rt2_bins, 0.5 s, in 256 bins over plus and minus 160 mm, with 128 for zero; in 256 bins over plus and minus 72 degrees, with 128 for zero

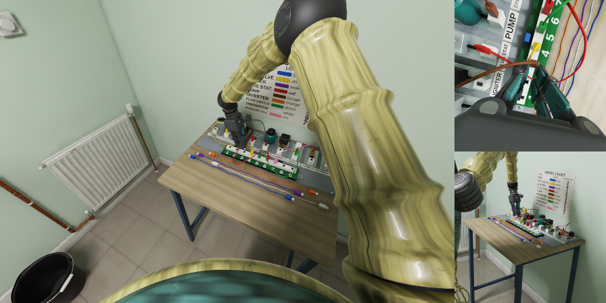R 818 -44 94, -13 -30 -94, -90 43 -1, 15. Base. Camera 133 2 684, 72 2 -69, 3 -100 0

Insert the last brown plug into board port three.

0 129 129 109 128 128 128 238 128 128 128
